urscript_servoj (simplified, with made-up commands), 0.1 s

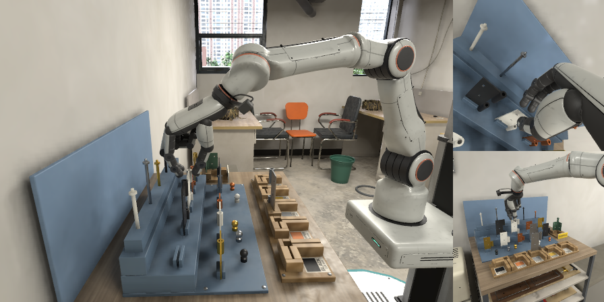R joints -18 19 79 -42 54 13, 751 153 119, 7 -18 -98, 100 1 7, 19, tips 21 46 177, 34 86 177, 9 87 178, -14 57 94, -30 55 84. Torso joints 350. Base. Camera 675 801 359, -3 -96 -29, -100 4 0
servoj([-0.3180, 0.3355, 1.3860, -0.7397, 0.9475, 0.2311])
rq_move(219)
set_thumb([0.021, 0.046, 0.177])
set_index([0.034, 0.086, 0.177])
set_middle([0.009, 0.087, 0.178])
set_ring([-0.014, 0.057, 0.094])
set_little([-0.030, 0.055, 0.084])
set_torso([0.350])
set_base([0.000, 0.000, 0.0000])

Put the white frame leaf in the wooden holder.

servoj([-0.3185, 0.3382, 1.4712, -0.7668, 0.8370, 0.3389])
set_thumb([0.021, 0.045, 0.176])
set_ring([-0.014, 0.058, 0.094])
set_little([-0.030, 0.056, 0.084])
set_base([0.000, 0.000, 0.0002])
